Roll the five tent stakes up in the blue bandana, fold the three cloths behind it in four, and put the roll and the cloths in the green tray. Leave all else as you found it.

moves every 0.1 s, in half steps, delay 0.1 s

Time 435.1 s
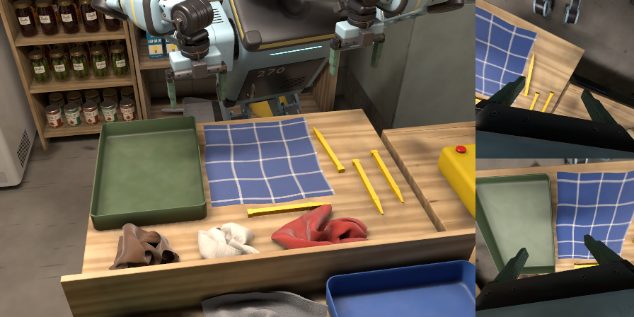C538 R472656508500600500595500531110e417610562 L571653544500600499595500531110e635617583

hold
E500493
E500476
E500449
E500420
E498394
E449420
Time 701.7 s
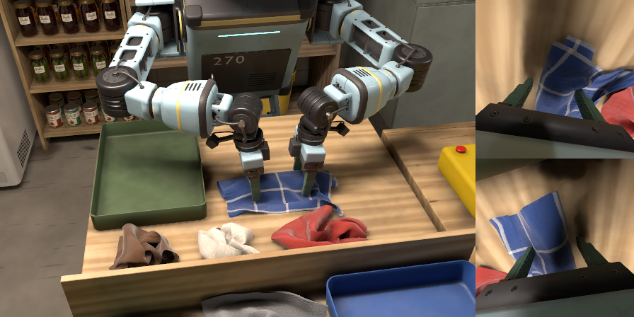C538 R504700481510599501487500599082e425644504 L534699485490599498514500401082e602645531

hold
R500500502500500500496 L500500500500500500496
hold
R500500500500500500496 L500500502500500500496
hold
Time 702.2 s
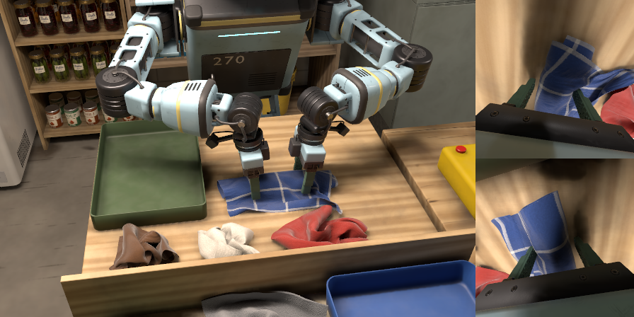C538 R504700481510599501487500599074e425644504 L534699485490599498514500401074e602645531

R500500500500500500496 L500500500500500500496
hold
R500500500500500500496 L500500500500500500496
hold
R500500500500500500496 L500500500500500500496
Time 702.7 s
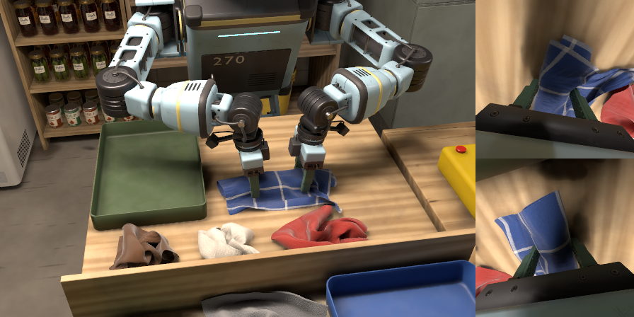C538 R504700481510599501487500599062e425644504 L534699485490599498514500401062e602645531

hold
R500500500500500500496 L500500500500500500496
hold
R500500500500500500496 L500500500500500500496
hold
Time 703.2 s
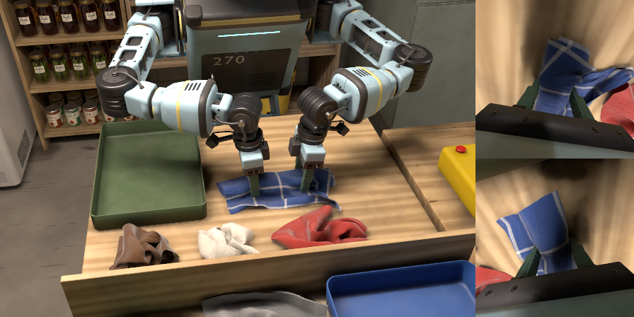C538 R504700482510599501487500599055e425644504 L534698485490599498514499401054e602645531

R500502498500500500496
R500502498
L500502500500502500496
hold
hold
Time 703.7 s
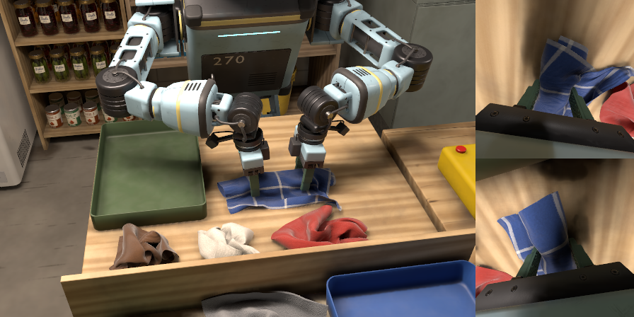C538 R504700481510599501486500599054e425644504 L534698485490599498514499401054e602645531

R500502500 L500504502502500500500
hold
hold
hold
hold
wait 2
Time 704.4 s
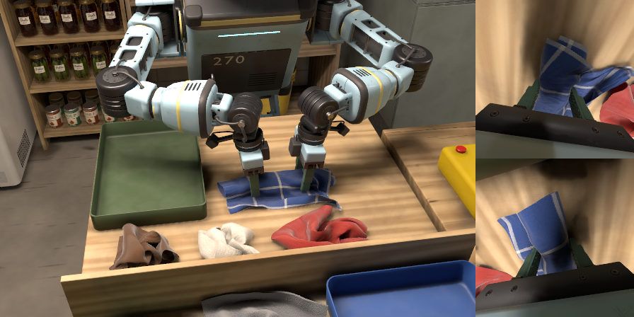C538 R504700481510599501486500599054e425644504 L534698484490599498514499401054e602645531

hold
hold
hold
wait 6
R500496502502500500500 L499496506502502500500
R499488504504500501500 L499488508504502501500
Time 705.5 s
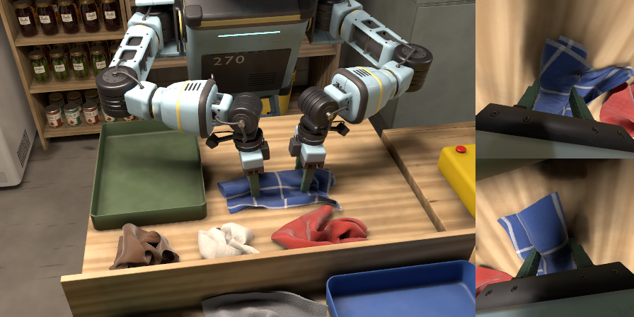C538 R504700482510599502486499599054e425644504 L534698485490599498514500401054e602645531

R499484506504500501500 L499484506506500501500
R499484504504500501500 L499482504506500501500
R499482506504500501500 L499484506
R499482508504500501496 L499484510504502501496
R498482514508500501500 L498482514508500501496
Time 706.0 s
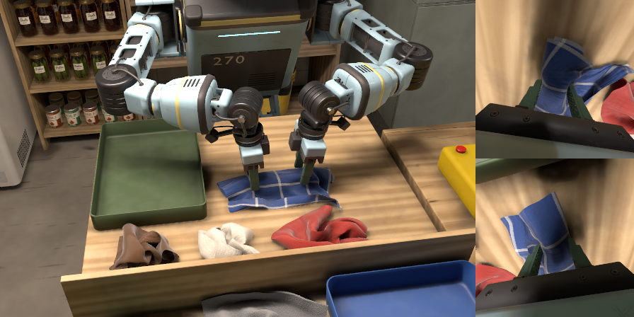C538 R504696483509599506486496599051e426643504 L534694486489599502514504401050e602644531

R497480520510500501496 L497478520510500501496
R497480522510500501500 L497478522510500501496
R498486516506500501496 L498486514506500501496
L499496504502500500496
R500500500500500500496 L500502500500500500496
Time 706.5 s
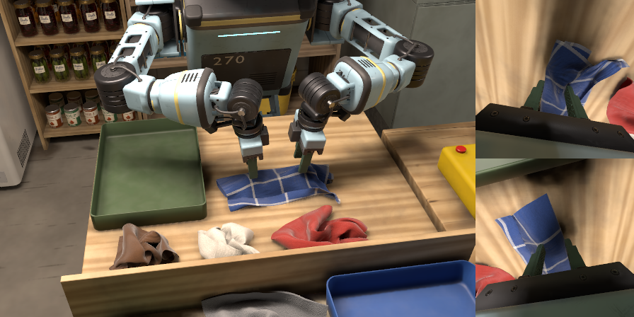C538 R503692487509599512486489598039e425641504 L533690491488599509514511402038e602642531

L500502498500500500496
R500502500500500500496 L500500500500500500496e502490500
L500500500500500500496e502490500
R500500500500500500496 L500500500500500500496e500498500
L500500500500500500496
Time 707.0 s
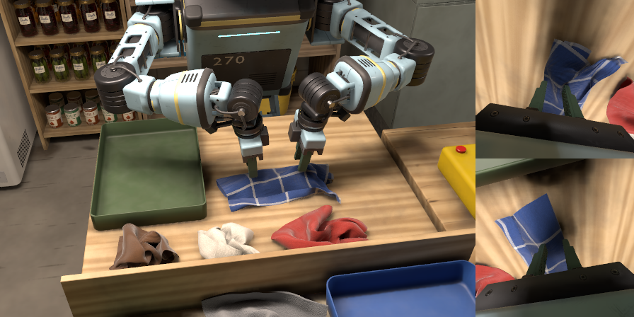C538 R503692487509599512486489598027e425641504 L533690491488599509514511402029e602641531

L500500500500500500496
hold
hold
R500498498496500501513 L502498500498500498516
R499496496494500501528 L502496500494500497531
R499494494494500501500 L502496500493500495500
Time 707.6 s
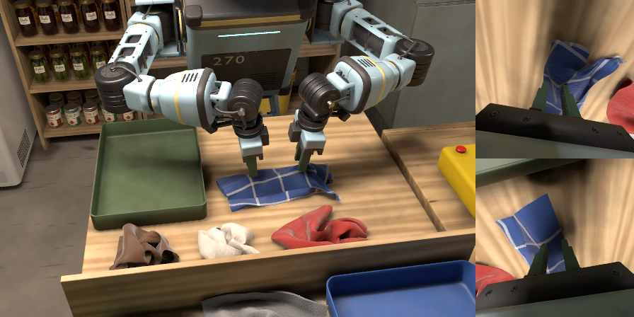C538 R503691487508599510486491599035e425641503 L533689491489599508514510401034e602641531

R499496494492500503528 L502496498493500495529
R501496494492500503500 L502496498495500495500
R501496494494500503517 L504498499495500495517
R499498494494500503500 L502500500492500497500
R499502496492500501500 L502502500492500497500
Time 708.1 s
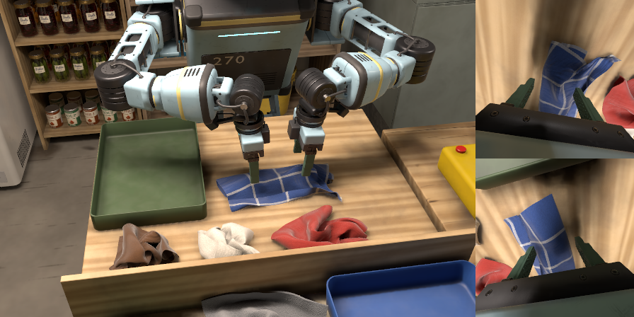C538 R503690485506600504486497599086e426639503 L534689490493600502514503401086e603640531

R500508498 L502508500
R500516498 L500516500
R500524498 L500522500
R500526500 L500524500
R500526500 L500526502
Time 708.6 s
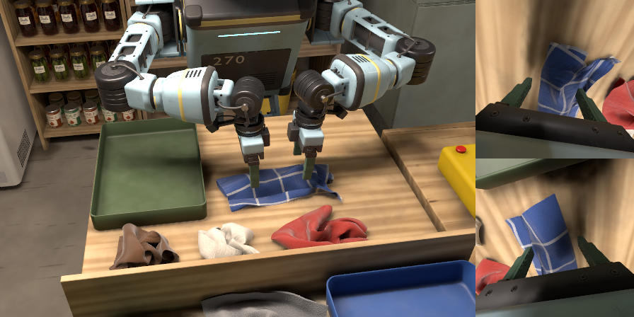C538 R503694485506600501486500599086e426641504 L535692490494600499514500401086e603642531

R500524500 L500526502
R500526500 L500526500
R500524500 L500524500
R500514500 L500520502
hold
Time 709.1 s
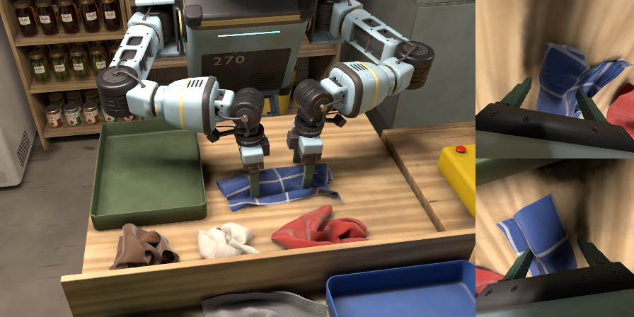C538 R503701485506600501486500599086e426645504 L535699491495600499514500401086e603645532

R500500500
hold
hold
R500500500500500502493 L500500498500500500493
hold
R500500502500500500493 L500500498500500500493
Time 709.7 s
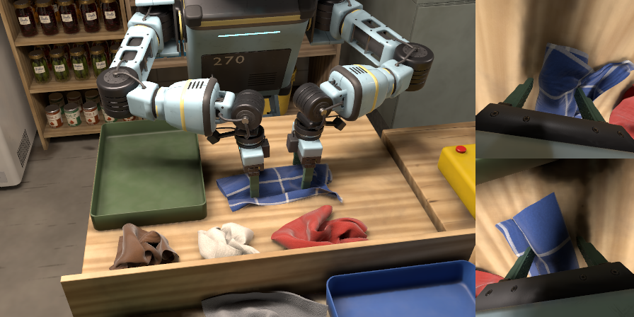C538 R503701485505600501486500599079e426645504 L535699490494600499514500401079e603645531

R500500502500500500493 L500500498
R500500502500500500493 L500500498500500500493
R500500502500500500493 L500500498
R500500500500500500493 L500500498500500500494
hold
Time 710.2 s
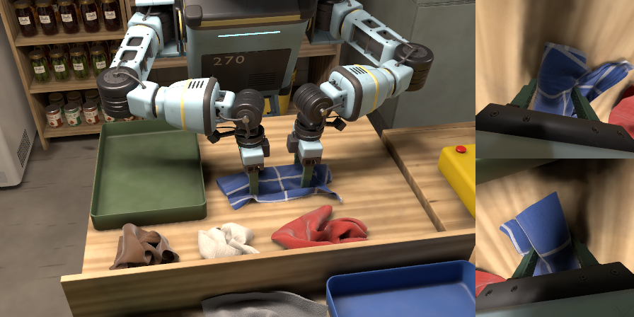C538 R503701485505600500486500599062e426645504 L535699490494600499514500401061e603645531

R500500500
R500500500500500500493 L500500500500500500493
hold
R500502500500500500493 L500500500500500500493
hold
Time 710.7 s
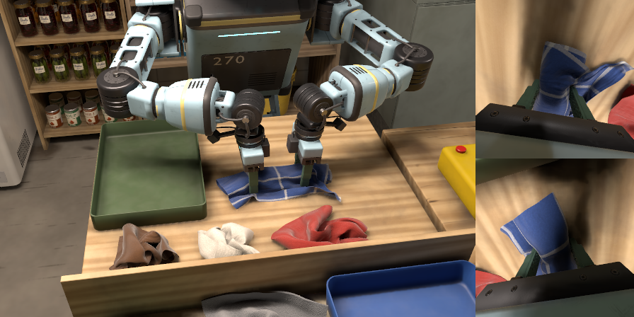C538 R503701485505600501486500599054e426645504 L535699489494600499514499401054e603645531

hold
hold
R498502500500500500493 L500504502502502500493
R498502500500500500504 L500504502502502500504
hold
R500502498
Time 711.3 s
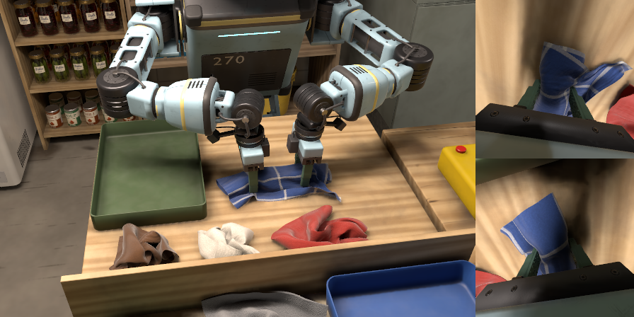C538 R503701485505600501486500599053e426645504 L535699489494600499515500401053e603645531

hold
L499504504
hold
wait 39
R500498500 L500500502
R500492500 L500494502
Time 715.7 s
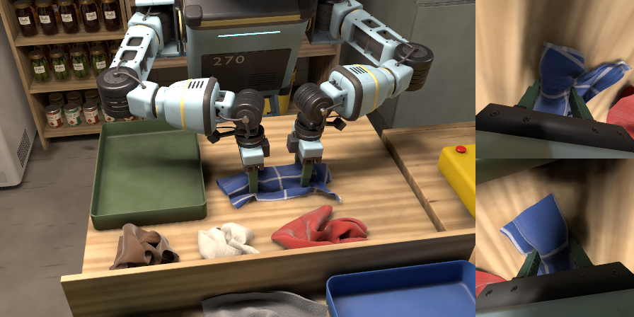C538 R503701485505600501486500599053e426645504 L535699489494600499515500401053e603645531

R500486500 L500488502
R500484500 L499484504
R500482502 L499482504
R500478502 L499480506e504480501
R499474504e496480499 L499476506e502480500
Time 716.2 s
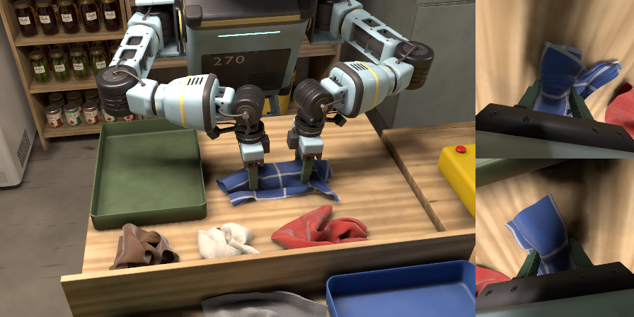C538 R503697486505600501486500599053e426643504 L535695490494600499515500401053e603642531

R499476504 L499476506
R498486502 L499486506
hold
hold
hold
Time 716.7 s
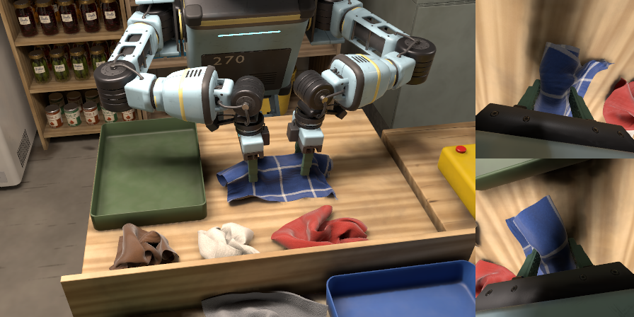C538 R503693487505600501486500599053e425640504 L534692491494600499515500401053e603641531

hold
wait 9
R498482514512500502500 L500482512512502500500
R496464528526500504500 L498464526526504502500
R493456533530500504500 L498454530532504504500
R493456533530500504500 L498456530532502504500
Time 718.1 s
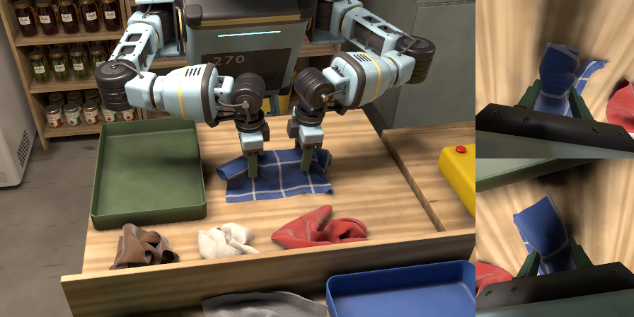C538 R502690490504599510487491599053e426639503 L534688494494599508514509401053e602639531

R493456533532500504500 L498456530530502504500
R492460531530500504500 L498460528528502504500
R495474520518498502500 L500474516518502502500
R497490506 L501490506508502501504
hold
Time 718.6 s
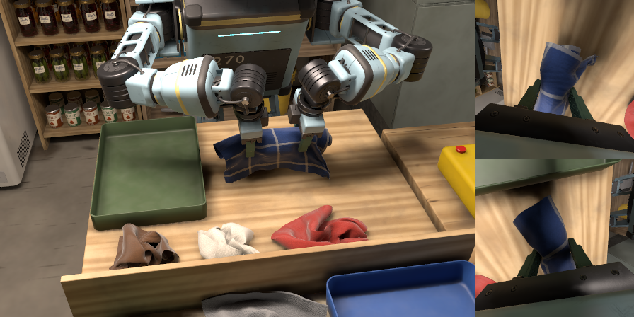C538 R501679497501594534487466593053e428638503 L533677501490594533513534407052e599637529

hold
R498500500500500500500
hold
hold
hold
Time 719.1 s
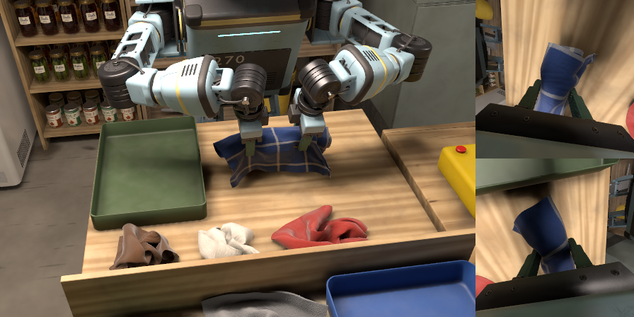C538 R501679497501594534487466593053e428638503 L533677501490594534513535407052e599637529

hold
hold
hold
hold
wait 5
R501508494 L503510494
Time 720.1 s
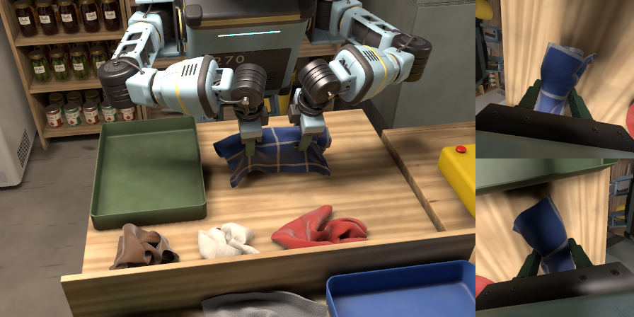C538 R501679497501594534487466593053e428638503 L533677501490594534513535407051e599637529

R502518486 L504518486
R500522482 L504522482
R500522482 L502522482
R500520482500500502500 L502522482
R503520478e510500499 L503522478
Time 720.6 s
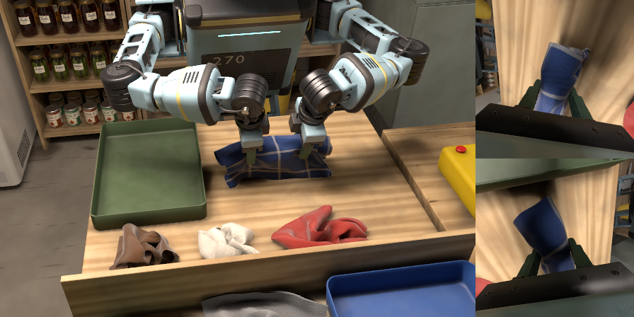C538 R501684494501594535487466593053e430640503 L534682497490594534513535407051e598639528

R503522476 L506522475e492502497
R504520474 L504522474498500500500
R502520474498500500500 L504520474496500499500
R504520474494500499500 L504520474494500499500
R504520474492500499504 L506520475492500499500
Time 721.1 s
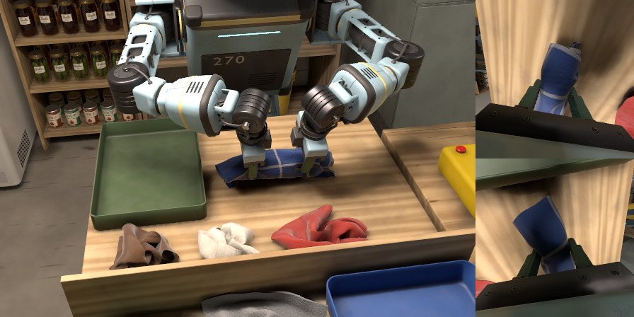C538 R502690486501595533487468594053e433641503 L535688490490594532513533406051e595641527

R504518474492500499500 L504520474492500499500
R503518476490500499500 L503520476488500498500
R503518476486500498500 L503518476484502498500
R503518478484500498500 L503518478484502498500
R503516480482498498500 L503516480484500498500
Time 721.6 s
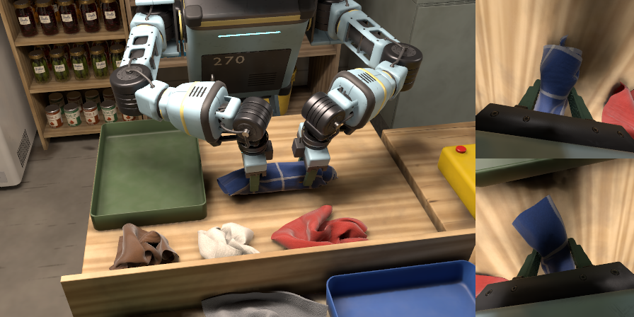C538 R503694480502597524487477596052e434642503 L536693484492597522513523404051e594642527

R502514482482498498500 L502516482484500498500
R502512484484500496500 L502514484484502498500
R502512486484500496500 L502512486484502498500
R502512486484498498500 L502512488484500498500
R502512488488498498500 L501512490488500498500
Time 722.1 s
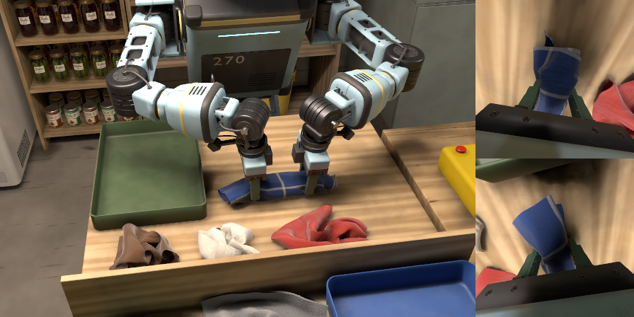C538 R504698475505600507486494599052e431643503 L536697479494600506514506401051e596643528

R501510492492500499500 L501510492492502499500
R501510494494500499500 L501510494494502499500
R501510494494500499500e498496500 L501512494494502499500
hold
hold
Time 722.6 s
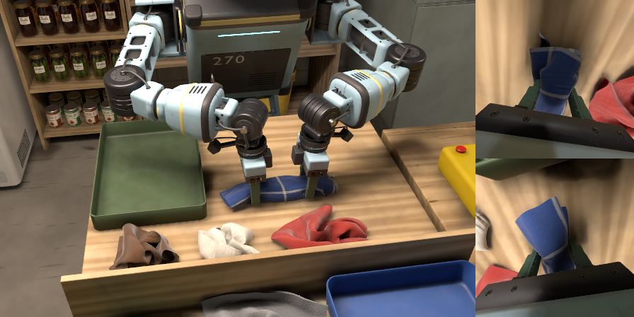C538 R504700474506600500486500599052e430643503 L536698477495600499513500401051e597644528

hold
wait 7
R500502498 L502504500
R500500498500500502510 L502502500500500500511
R500498500 L502500500
R502496500502500500517 L502498500502500500520
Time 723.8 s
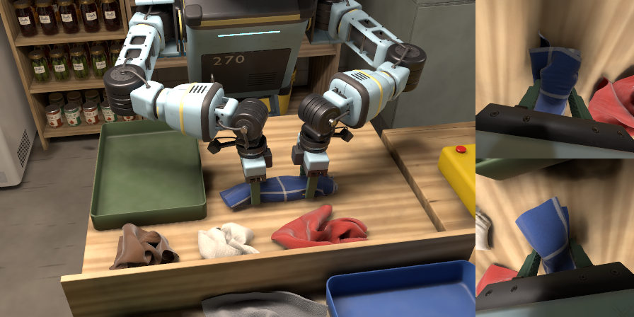C538 R504700474505600500487501599062e430643503 L537698477495600499513499401062e598644529

R500490500 L500490500
R500484502500500500504 L500482500e500484498
R500472502 L500472500
R502464500500500500505 L502462500500500500504
R504458501 L506456503
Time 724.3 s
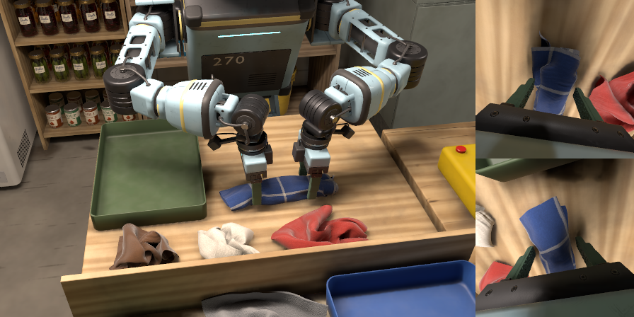C538 R504696474505600501487500599080e430641503 L537695477495600500513500401076e598641528

R504460503500500500503 L516454504
R508466503 L529454508
R512474504500500500504 L542452514
R514480504 L552454517
R514484504500500500504 L558454518e545476528
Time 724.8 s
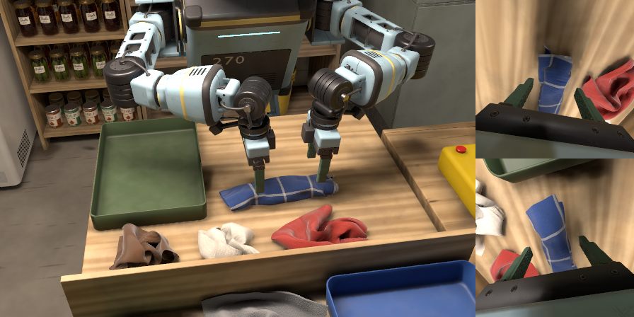C538 R506686474505600500487500599092e432636503 L544681480494600499514500401080e605635532

R516486504 L558456518e541474528
R518488504 L558462518500498498500
R522492505500500502500 L556472516500494498500
R525498508499500504503 L554480516501488496500
R529500506499500504500e534488501 L554484516501484494500
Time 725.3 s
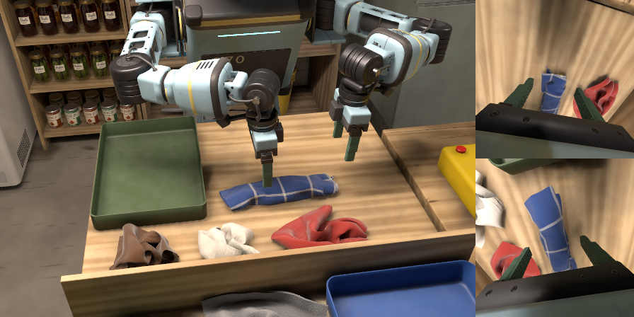C538 R511683476504600500486500599099e438635503 L560671485495600499517500401080e616630540

R531500508499500504500 L554486516503484494500
R529498508499500506500 L552490515503484496500
R527500506 L549490513501486496500
R518500502500500502500 L531494508501492496500
hold
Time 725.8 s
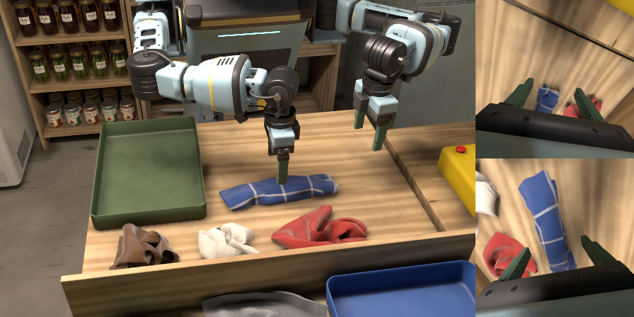C538 R519683478500600500486500599099e447633503 L574667488499600500530500405080e622629546

hold
hold
R476488481500500500493 L481504493500506500506
R453474461 L464510485500512500512e479496479
R440468451500500500493 L450514481500514500500
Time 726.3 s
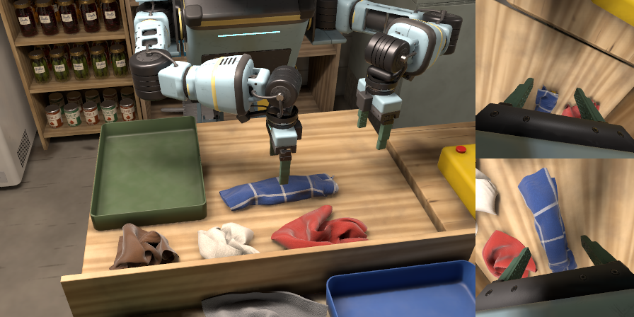C538 R517682476500600500486500599095e446632503 L573668488500600500529500404085e621629545

R442470452500500500493 L448512483500512500500
R446470452500500500493 L444516482500510500500
R448474454500500500493e473478502 L438520483500506500504
R446478454500500500493e478484501 L430522482500504500500
R448482454500500500493e482490501 L426522484500504502500
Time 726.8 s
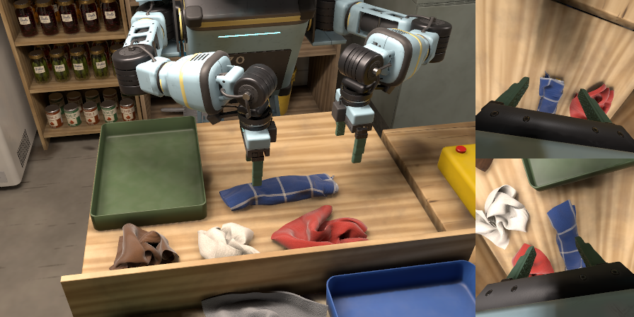C538 R502674463500600500486500599078e437628503 L558672483500600501519500402096e611630537

R452488455500500500493 L428526484500504502500
R456486456500500500493 L430522484498506500504
R457490460500500500493 L431524484500506500500
R463492465500500500493 L435524485500504500500
R473494476500500500493 L445526488
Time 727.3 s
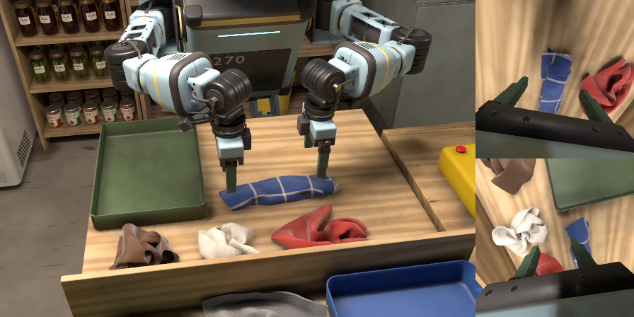C538 R489670451500600500486500599060e434627503 L538678479500600500515500401100e597633528

R486496488500500500494 L455528492
R495498495 L465530493e471508490
L469530494
L471530494
L473530494
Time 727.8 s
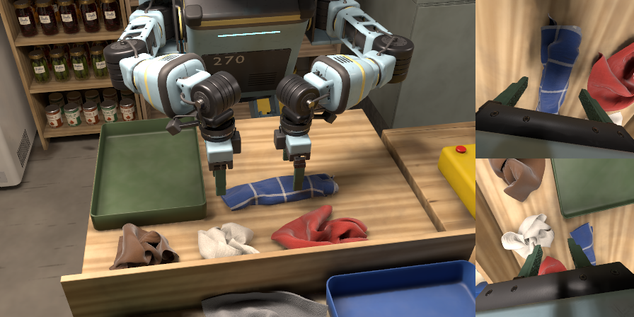C538 R485669447501600500486500599051e434626503 L526686476500600500514500401100e586636524

L482528496
L490530499
L498530500
L500528500
L500528500
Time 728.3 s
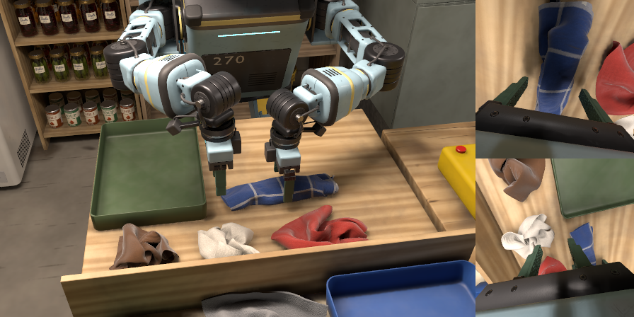C538 R485669447500600500486500599051e434626503 L522694475500600500514500401100e582640523

L500528500
L500518500
hold
hold
L500498500500500500493
L500500500
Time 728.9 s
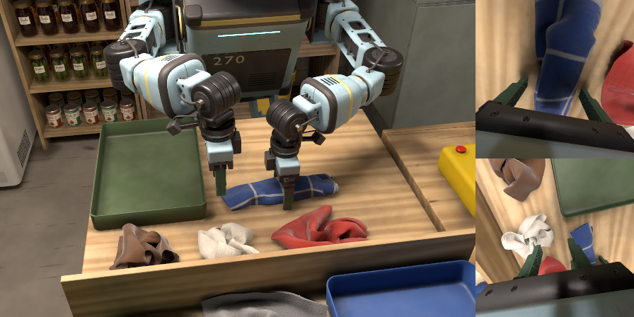C538 R485669447500600500486500599051e434626503 L522700475500600500514500401100e582643523

L500500500500500500493
L500500500500500500493
L500500500
L500500500500500500494
hold
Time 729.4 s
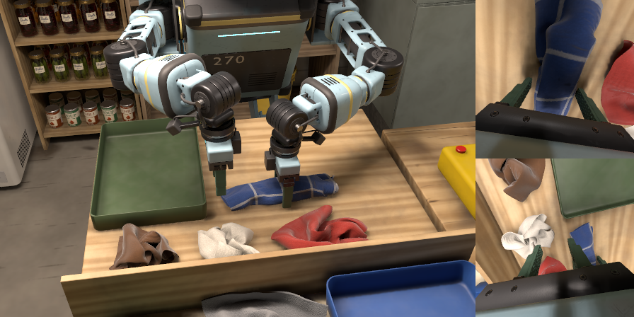C538 R485669447500600500486500599051e434626503 L522699475500600500514500401081e582643523

hold
L500500500500500500493
hold
L500500500500500500493
hold
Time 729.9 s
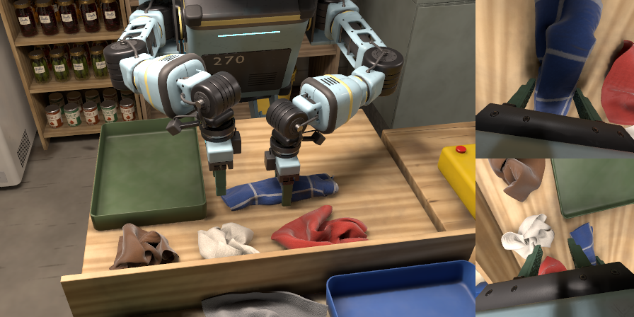C538 R485669447500600500486500599051e434626503 L522700475500600500514500401073e582643523

L500500500500500500497
hold
L500500500500500500493
hold
L500500500500500500493
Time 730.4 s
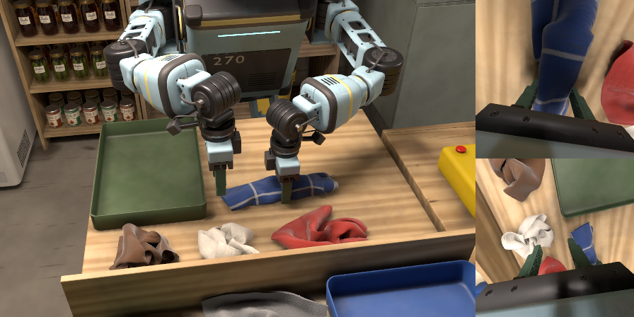C538 R485669447500600500486500599051e434626503 L522699475500600500514500401057e582643523

hold
L500500500500500500493
hold
hold
hold
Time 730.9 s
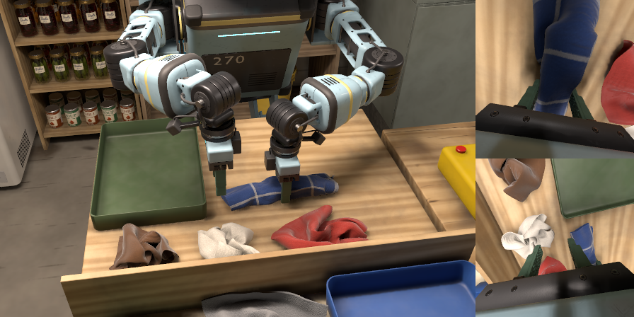C538 R485669447500600500486500599051e434626503 L522699475500600500514500401053e582643523

L500496500
L500490500
L500486500
L500486500
L502484500
L502482500
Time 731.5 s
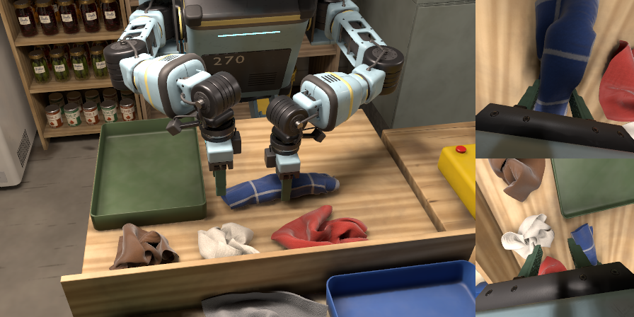C538 R485669447500600500486500599051e434626503 L522697475500600500514500401053e582642523

L502478500
L502478500
L502486500
Le502492500
hold
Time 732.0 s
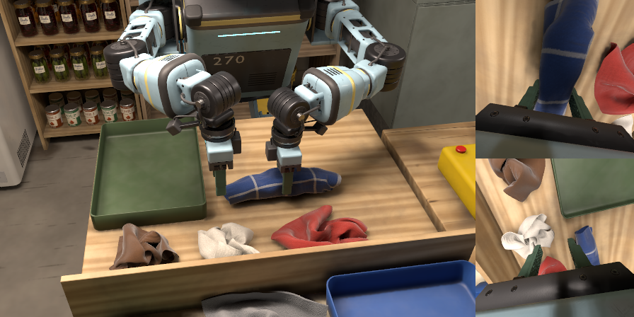C538 R485669447500600500486500599051e434626503 L522692475500600500514500401052e583640523

L500500500500500500493
L502496502500500500504
L507482507500494500500
L512466512500488500500
R500500500 L516462514500486500500
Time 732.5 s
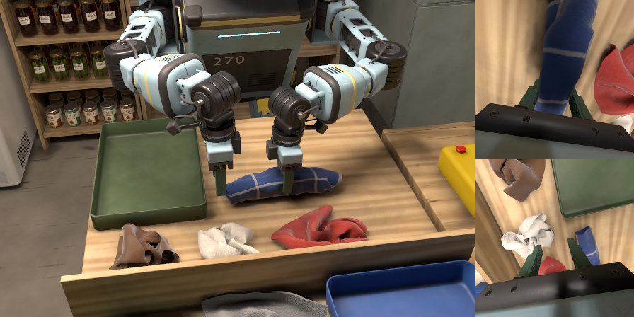C538 R485669447500600500486500599051e434626503 L523691476500600500516500401052e584639523

L518464515500486500500
L522474517502480500500
L522482519502474500500
L523486521500470500500e527488510
L523488521500470500500
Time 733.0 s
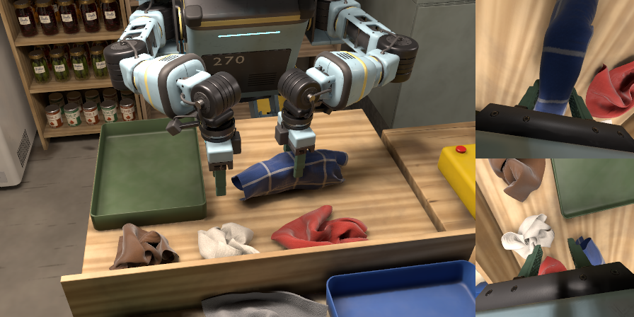C538 R485669447500600500486500599051e434626503 L529683481500600500535500407051e592635526

L523492523500470500500
L523494523500470498500
L525492522500470498500
L525490522502472500500
L523492523502472500500
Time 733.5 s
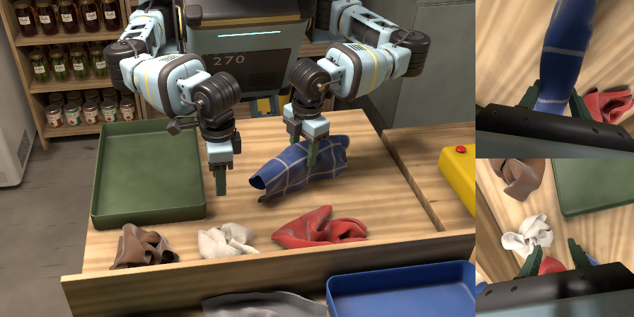C538 R485669447500600500486500599051e434626503 L535681487500600500561500420051e600634529

L523492523500470500500
L523492521500470500500
L524492519500470500500e530490518
L524496519500470500500
L524498519500470500500
